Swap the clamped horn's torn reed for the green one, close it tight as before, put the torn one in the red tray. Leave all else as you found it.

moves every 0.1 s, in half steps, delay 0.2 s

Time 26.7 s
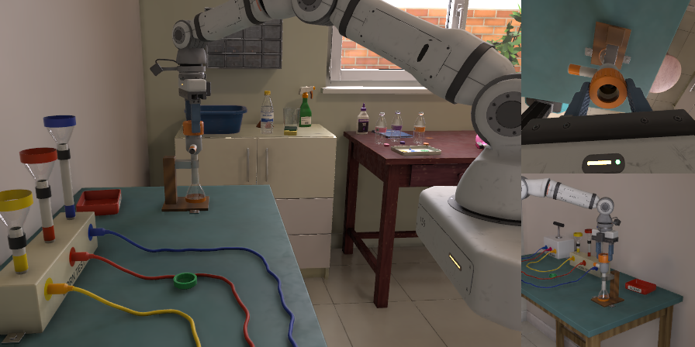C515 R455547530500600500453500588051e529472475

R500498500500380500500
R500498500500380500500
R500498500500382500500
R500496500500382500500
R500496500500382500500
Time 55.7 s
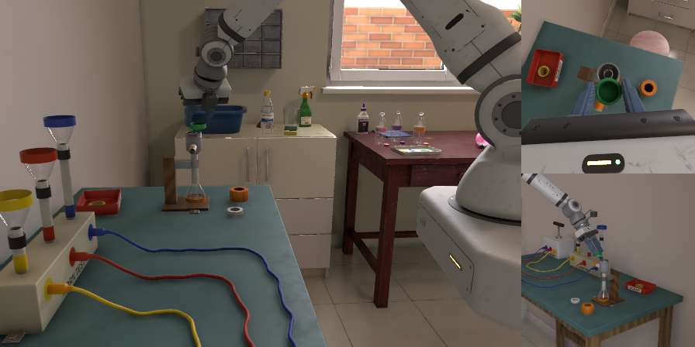C515 R458541525471580553588500547039e543443455

R484504532
R481506540
R483508532
R491508521
R495512510
R498514505
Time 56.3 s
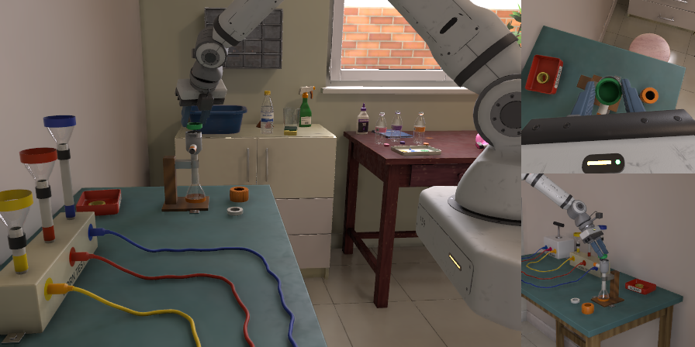C515 R455542531471580553588500547039e540446458

R498514501
R500510500
hold
hold
R500500500500502500514
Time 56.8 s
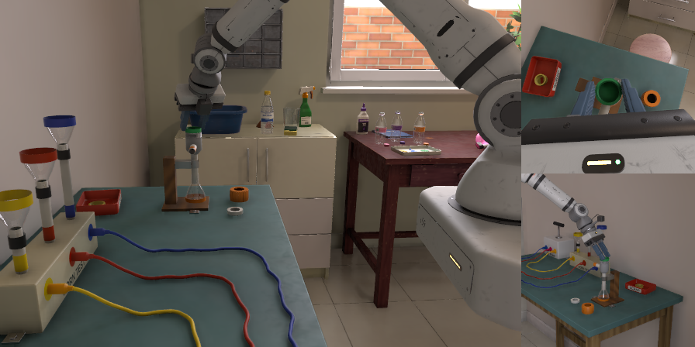C515 R454545533471580553588500548039e539449460

hold
hold
hold
hold
hold
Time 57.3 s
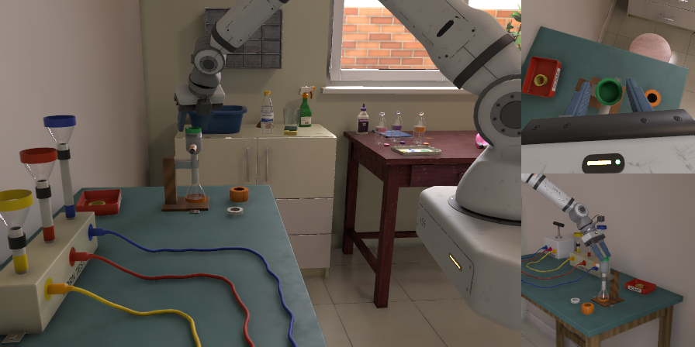C515 R454545533472580554588500547053e538449460

R504482499
R509466495500500500503
R526464484
R547480471500500500508
R569502456
R579520450
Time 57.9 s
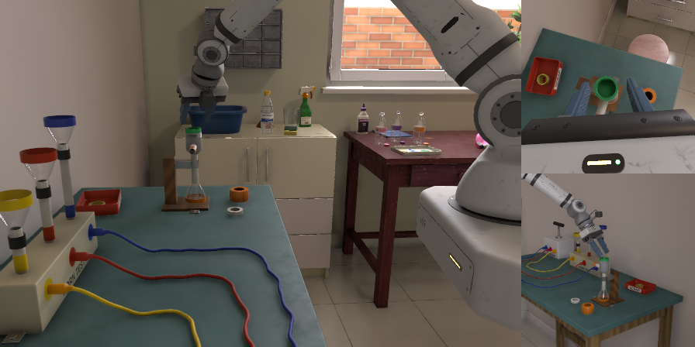C515 R457540531472580554588500547059e541445458

R574552454500502500500
R559580464
R543602473500502500500
R534606476
R529608480500502500500
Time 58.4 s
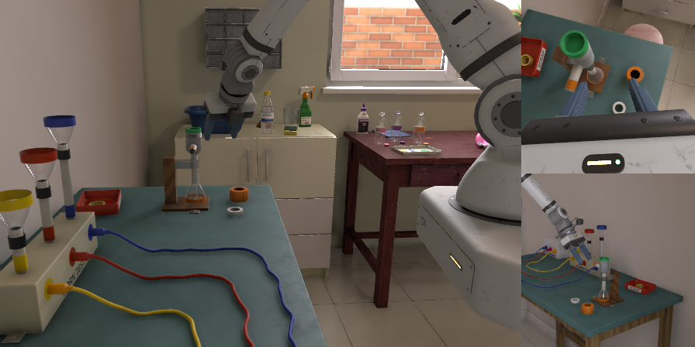C515 R474551521472579554589500546061e548438454

R524608484
R519608488500502500500
R515600490
R512580493
R507556497
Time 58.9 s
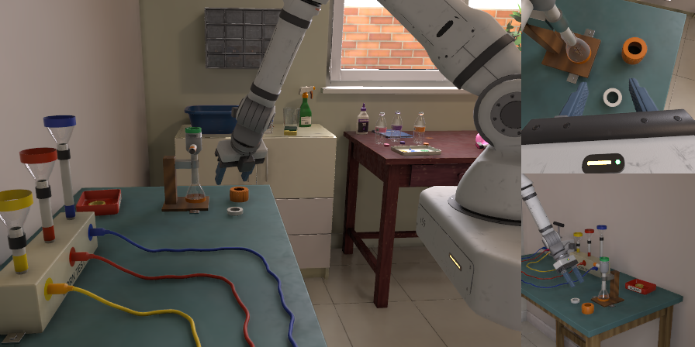C515 R480578517473579555589500545061e538449460

R502530499
hold
hold
hold
hold
